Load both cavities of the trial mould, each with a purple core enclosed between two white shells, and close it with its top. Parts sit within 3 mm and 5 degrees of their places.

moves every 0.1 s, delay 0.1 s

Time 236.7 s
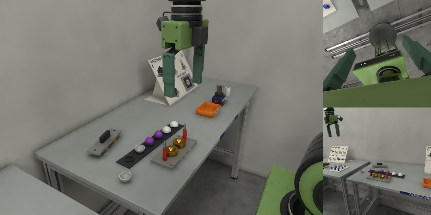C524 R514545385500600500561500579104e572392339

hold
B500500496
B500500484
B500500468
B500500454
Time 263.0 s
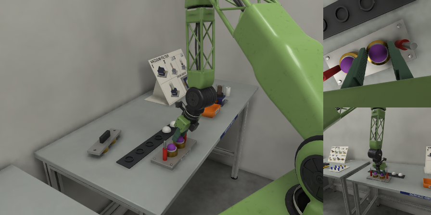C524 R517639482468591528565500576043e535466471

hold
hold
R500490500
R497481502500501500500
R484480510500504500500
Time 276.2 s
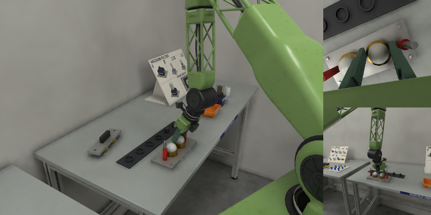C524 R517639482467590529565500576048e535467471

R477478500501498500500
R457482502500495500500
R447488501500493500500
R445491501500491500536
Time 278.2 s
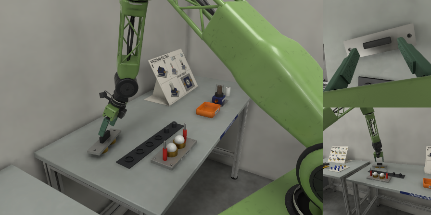C524 R440629484458590513529500596084e493464444

R490524502
R492519502
R496512501
R498507501
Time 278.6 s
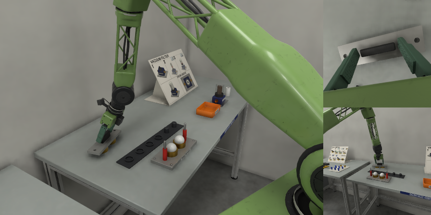C524 R436638485458590513529500596084e489471447

hold
hold
R500500500500500500476
hold
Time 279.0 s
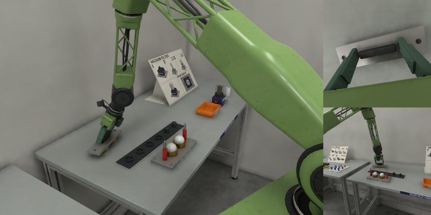C524 R436639485458590513529500596084e488473448

hold
hold
hold
hold
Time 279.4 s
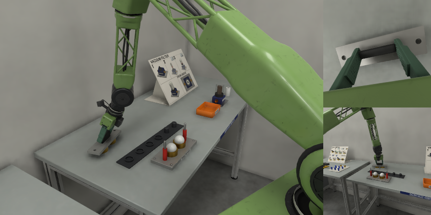C524 R436639485458590513529500596070e488473448

hold
hold
R500489500
R502478500
R510462499500501501500
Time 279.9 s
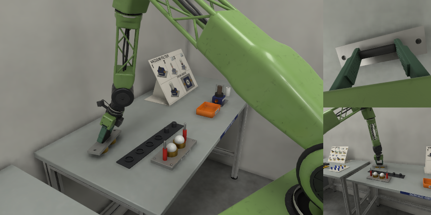C524 R436638485459590513529500596070e488472447

R521453499500502501500
R534457500500503500500
R545469499500504500500
R551482499500505500500
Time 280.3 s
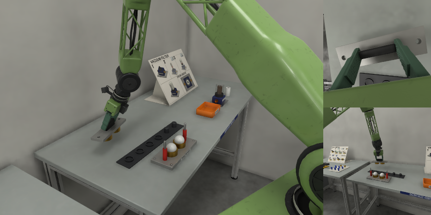C524 R444621484459590514532500595070e498457442

R554489499500505500500
R556493498500506500500
R556495497500506500500
R556494494500505500500
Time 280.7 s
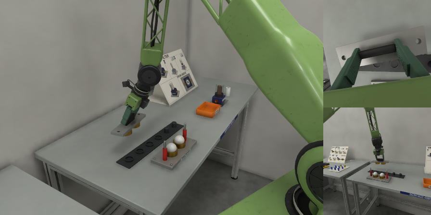C524 R467616484460590517539500592070e512449444

R555494493500505500500
R554494490500505500500
R553495486500505500500
R552496483500505500500
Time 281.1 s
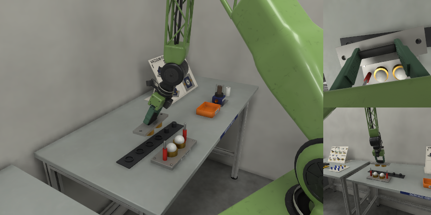C524 R491615481461590520546500589070e526444447

R548498482500504500500
R536502486
R522505491
R509504496
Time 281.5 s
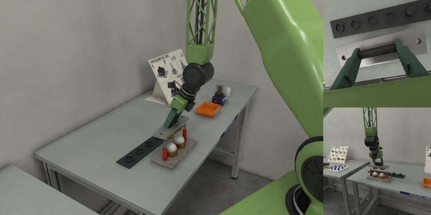C524 R511615474462590523551500586070e538443451

R503500498
hold
hold
R501501500501500501500
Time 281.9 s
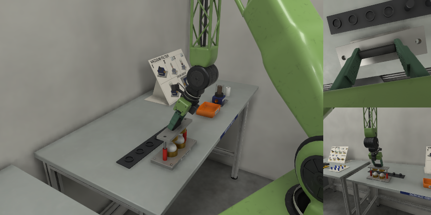C524 R513616473463590522551500586070e539444453

R501504499
R501505499500501501500
R500505499
R501508500
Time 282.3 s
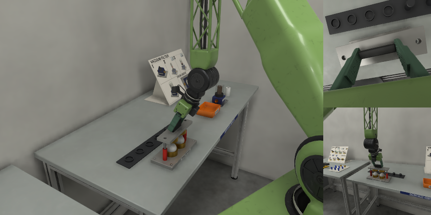C524 R513618473462590523552500586070e539446455

R500512500
R500514500
R500512499
R501507500
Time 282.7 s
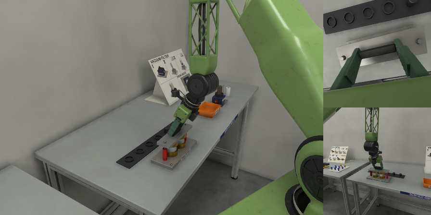C524 R513624473462589523552500586070e537452460

R501504500
hold
hold
hold
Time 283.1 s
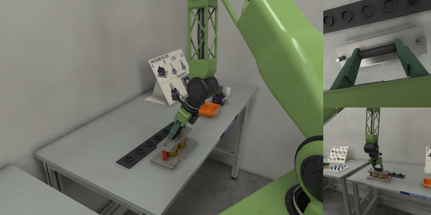C524 R513627473462589523552500585070e536455462

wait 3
R500500500
hold
hold
R500502500500500500516
hold
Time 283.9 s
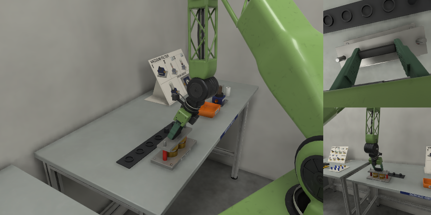C524 R513627473462589523552500586070e536455462

hold
hold
R500498499
R500493499
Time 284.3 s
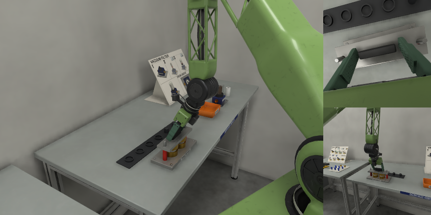C524 R513627473462589523552500586086e536455462

R501484499
R503472499
R504463498
R504459498
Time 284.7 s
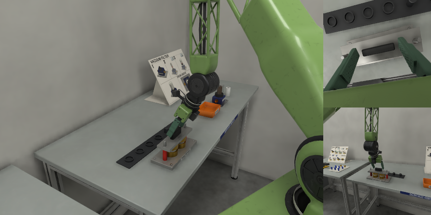C524 R514621473462589523552500585086e538448457

R503461498
R502471499
R501481499
R500491500
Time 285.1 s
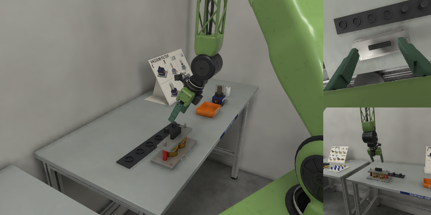C524 R515605472462589524552500586086e545433443

R500497500
hold
hold
hold
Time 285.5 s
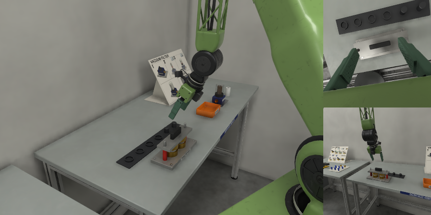C524 R515602472462589523552500585086e546431441

hold
hold
hold
hold
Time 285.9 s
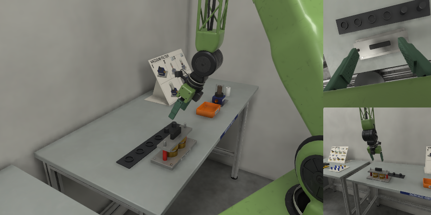C524 R515602472462589523552500586086e546431441

hold
hold
hold
hold
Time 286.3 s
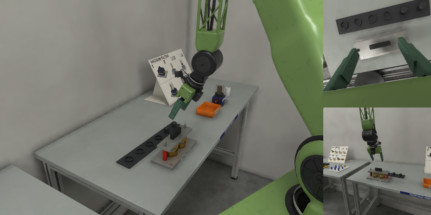C524 R515602472462589523552500586086e546431441

done
